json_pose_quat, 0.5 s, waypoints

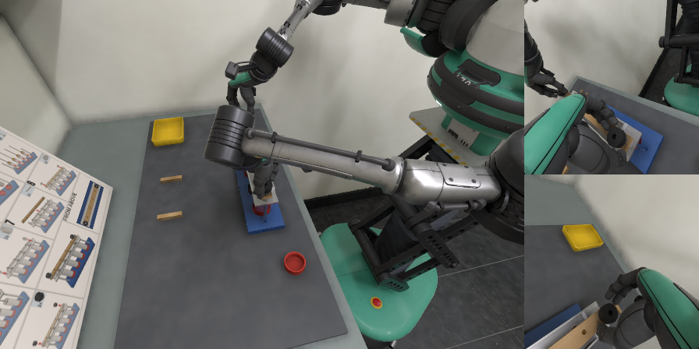R 539 -227 161, 1 1 -100, 49 -87 0, 37, tips 15 21 124, 23 73 125, 6 73 125, -10 41 66, -21 39 59. L 539 51 160, 1 -2 -100, 51 86 -1, 37, tips 15 -21 124, 23 -72 125, 6 -72 125, -10 -40 66, -22 -39 59. Base. Camera 619 401 551, -15 -69 -71, -98 21 0
{"right": {"position": [0.539, -0.227, 0.161], "rotation": [0.001, -0.967, -0.254, -0.005], "gripper": 0.037, "thumb": [0.015, 0.021, 0.124], "index": [0.023, 0.073, 0.125], "middle": [0.006, 0.073, 0.125], "ring": [-0.010, 0.041, 0.066], "little": [-0.021, 0.039, 0.059]}, "left": {"position": [0.539, 0.051, 0.160], "rotation": [0.006, 0.266, 0.964, -0.009], "gripper": 0.037, "thumb": [0.015, -0.021, 0.124], "index": [0.023, -0.072, 0.125], "middle": [0.006, -0.072, 0.125], "ring": [-0.010, -0.040, 0.066], "little": [-0.022, -0.039, 0.059]}, "base": [0.000, 0.000, 0.000]}

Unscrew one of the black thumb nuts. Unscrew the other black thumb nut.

{"right": {"position": [0.537, -0.227, 0.160], "rotation": [-0.001, -0.986, -0.165, 0.001], "middle": [0.006, 0.072, 0.125]}, "left": {"position": [0.538, 0.050, 0.161], "rotation": [0.003, 0.353, 0.935, -0.006], "ring": [-0.009, -0.040, 0.065], "little": [-0.021, -0.039, 0.059]}}
